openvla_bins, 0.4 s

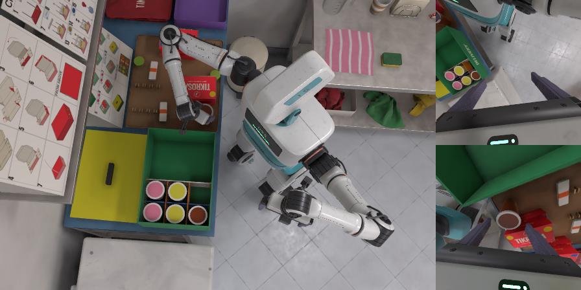R -68 -147 1801, 21 -8 97, -83 -54 14, 98. L 208 230 1338, -3 29 96, 92 38 -9, 128. Base. Camera 1836, 3 -29 -96

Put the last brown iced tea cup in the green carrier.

134 127 156 129 128 128 146 128 128 128 128 128 128 255 128 128 128
